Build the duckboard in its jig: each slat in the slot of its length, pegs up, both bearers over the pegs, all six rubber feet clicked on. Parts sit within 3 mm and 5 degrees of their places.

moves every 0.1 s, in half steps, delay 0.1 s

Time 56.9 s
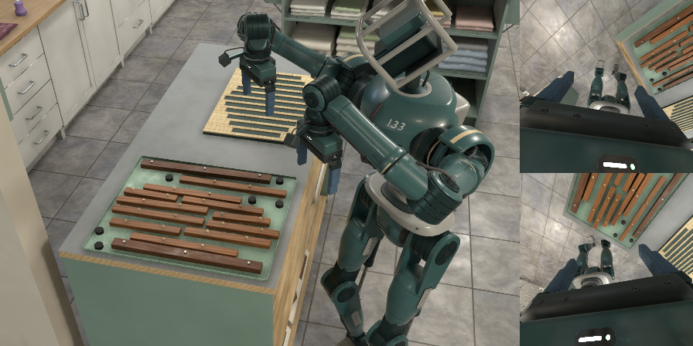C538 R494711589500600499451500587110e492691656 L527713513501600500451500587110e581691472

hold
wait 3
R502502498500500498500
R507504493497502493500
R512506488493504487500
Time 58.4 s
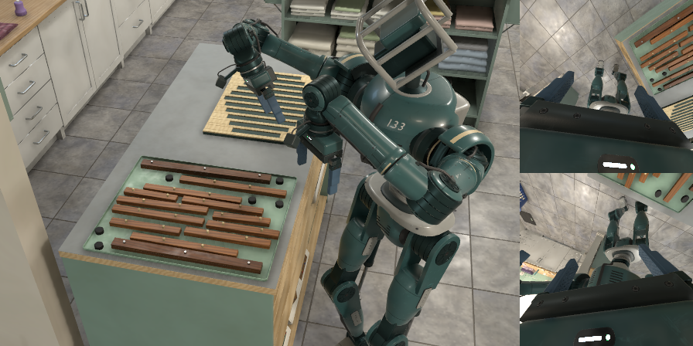C538 R507713575549583472483540590110e489699657 L527713513500600500451500587110e581691472

R522462445483534432500e496524509
R507452442486540427500e496528509
R489444441488544419500e496532511
R464438442491546412500e496534513
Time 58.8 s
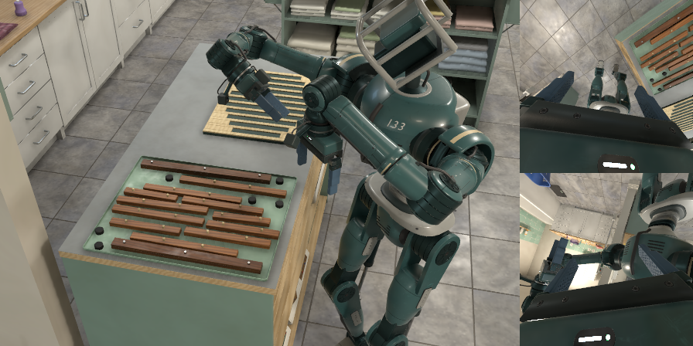C538 R508702562573544447533545583110e488704659 L527713513501600500451500587110e581691472

R436436445494550407500e496538511
R405440449497554401500e499536515
R374454457500554396500e501534516
R343476465505556389500e500532512
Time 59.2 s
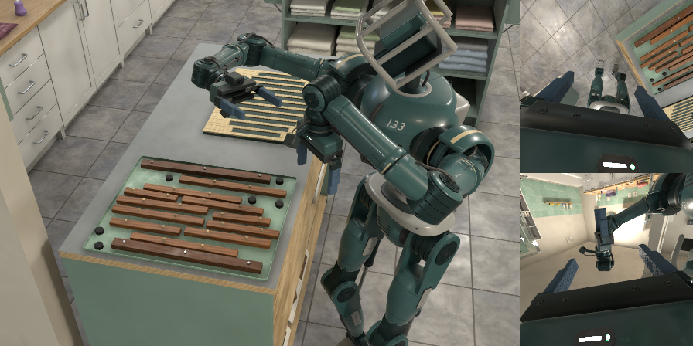C538 R489690551559491420581502559110e488712661 L527713513500600500451500587110e581691472

R314504477508556380500e500536510
R293540491510558374500e502534512
R286582509512556369500e502534510
R292620528509556366500e503536507
